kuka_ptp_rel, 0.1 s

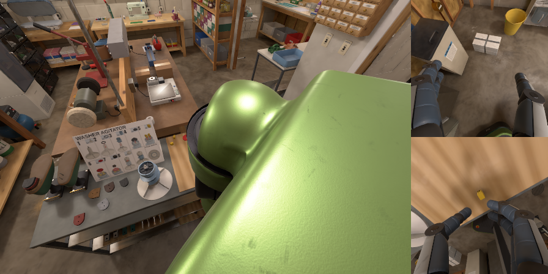R joints 71 -13 117 40 -98 101, 243 -479 94, 0 -1 -100, -96 -28 1, 28, tips 0 -23 145, 12 22 146, -12 22 147. L joints 85 -7 108 45 -85 47, 223 659 120, 24 63 -74, 83 -52 -18, 126, tips 0 75 145, 12 -74 147, -12 -74 147. Torso joints 707. Base. Head -66 50. Camera 63 -71 909, 26 -59 -77, -91 -41 0

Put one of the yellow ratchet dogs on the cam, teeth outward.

R: GRIP(27.4)
